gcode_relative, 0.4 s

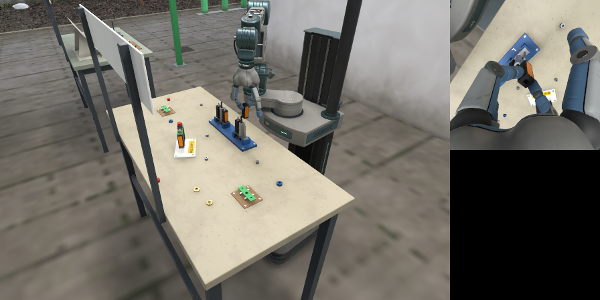R 347 20 201, 0 0 -100, 99 -10 0, 16, tips 0 -16 157, 97 0 156, 0 19 157, -97 0 156. Base. Camera 1042 828 732, -48 -66 -58, -80 60 -2

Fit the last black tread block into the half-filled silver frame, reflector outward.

G91 G1 X-0.2 Y-0.1 Z-7.5 A0.0 B0.0 C0.0 S1.1
